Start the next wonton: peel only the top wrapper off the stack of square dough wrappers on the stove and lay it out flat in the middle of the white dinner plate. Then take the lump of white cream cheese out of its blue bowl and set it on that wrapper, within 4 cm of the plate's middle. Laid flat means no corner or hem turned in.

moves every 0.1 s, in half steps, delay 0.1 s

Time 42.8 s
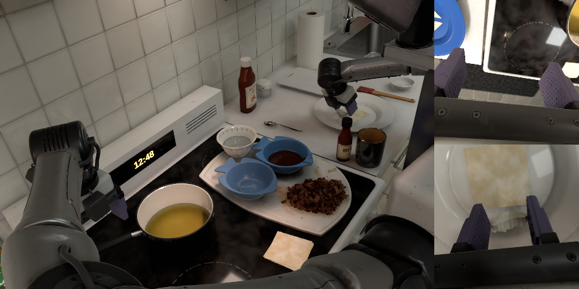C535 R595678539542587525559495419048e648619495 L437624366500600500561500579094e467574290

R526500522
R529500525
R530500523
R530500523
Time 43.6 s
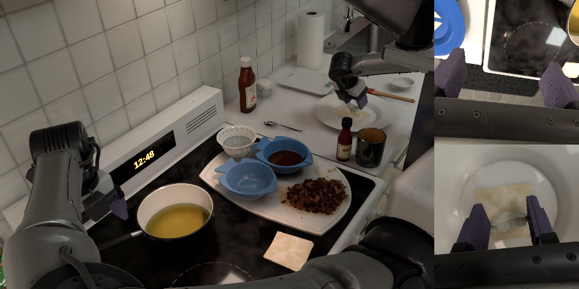C535 R606679548542587525559495419048e653619494 L437624366500600500561500579094e467574290

R510506510
R507504505
R503502502
hold
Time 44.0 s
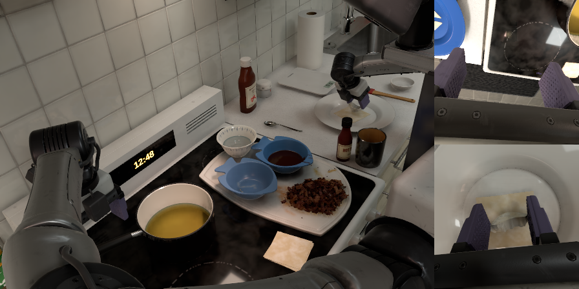C535 R608679550542587525559495419048e654619494 L437624366500600500561500579094e467574290

hold
R495504497
R490506493
R488508489
R488508489
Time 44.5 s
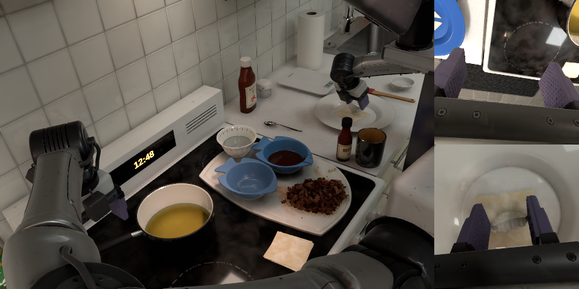C535 R606680549542587525559495419048e653620494 L437624366500600500561500579094e467574290

R488510492
R490512493
R490514493
R493514493
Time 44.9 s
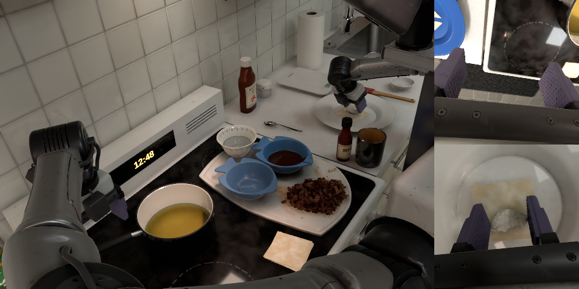C535 R604682547542587525559495419048e652621494 L437624366500600500561500579094e467574290

hold
hold
hold
R500500500500500500514
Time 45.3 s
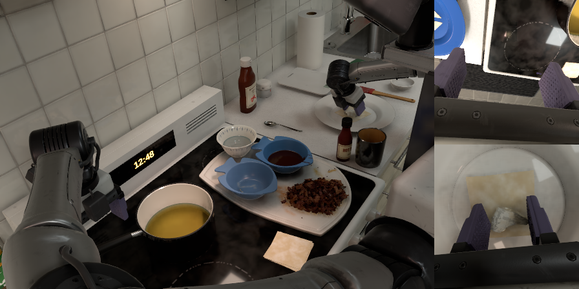C535 R604684546542587525559495419048e651621494 L437624366500600500561500579094e467574290

hold
hold
hold
hold
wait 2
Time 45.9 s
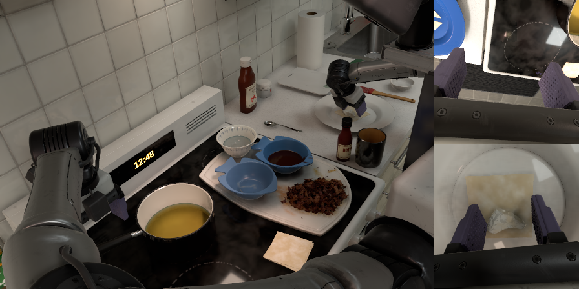C535 R604684546542587525559495419062e651621494 L437624366500600500561500579094e467574290

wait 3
R504496501
R506490502
R509488501
R507488500
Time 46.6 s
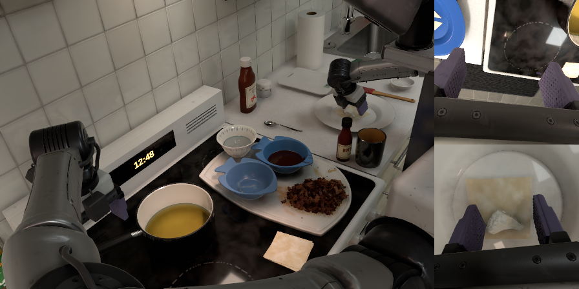C535 R605682546542587525559495419062e652621494 L437624366500600500561500579094e467574290

R510490500
R510490500
R512492501
R512492501
